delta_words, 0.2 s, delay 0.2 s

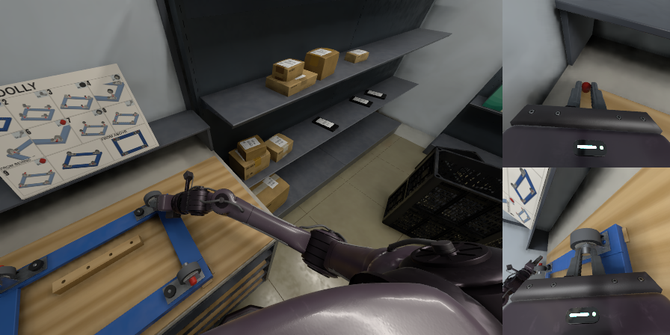R -324 561 341, -84 48 25, 54 74 40, 16. L -831 579 112, -68 56 48, 57 -1 82, 17. Base. Camera 642, 0 74 68, 100 0 0

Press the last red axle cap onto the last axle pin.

R left 1 away 1 tipaway 0 close 16 L right 38 up 61 away 14 tipaway 10 ccw 6 tipright 17 close 17 B500500500
